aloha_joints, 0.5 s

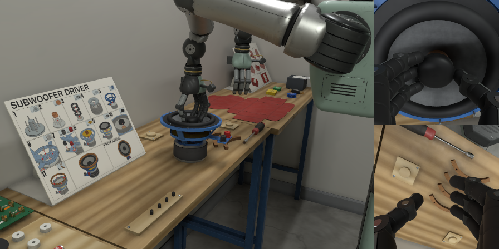R joints 127 53 -128 118 -74 16 29, 467 -305 1048, 0 0 -100, -50 87 1, 36, tips 0 -27 145, 23 26 147, 0 26 147, -23 26 146. L joints 108 6 -114 90 -69 18 62, 526 0 1000, 0 2 -100, 35 94 1, 46, tips 0 31 145, 23 -25 146, 0 -33 147, -23 -25 145. Torso joints 788. Base. Camera -15 1076 1380, 43 -84 -32, -88 -47 3
[1.882, 0.108, -1.984, 1.563, -1.211, 0.307, 1.085, 0.37, 0.000, 0.031, 0.145, 0.023, -0.025, 0.146, 0.000, -0.033, 0.147, -0.023, -0.025, 0.145, 2.216, 0.932, -2.232, 2.053, -1.291, 0.271, 0.511, 0.28, 0.000, -0.027, 0.145, 0.023, 0.026, 0.147, 0.000, 0.026, 0.147, -0.023, 0.026, 0.146, 0.788, 0.000, 0.000, 0.000]

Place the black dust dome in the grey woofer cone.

[1.872, 0.110, -1.988, 1.563, -1.204, 0.296, 1.083, 0.25, 0.000, 0.023, 0.143, 0.023, -0.024, 0.146, 0.000, -0.022, 0.145, -0.023, -0.025, 0.145, 2.215, 0.933, -2.233, 2.051, -1.291, 0.271, 0.510, 0.28, 0.000, -0.028, 0.145, 0.023, 0.027, 0.147, 0.000, 0.027, 0.147, -0.023, 0.025, 0.146, 0.788, 0.000, 0.000, 0.000]
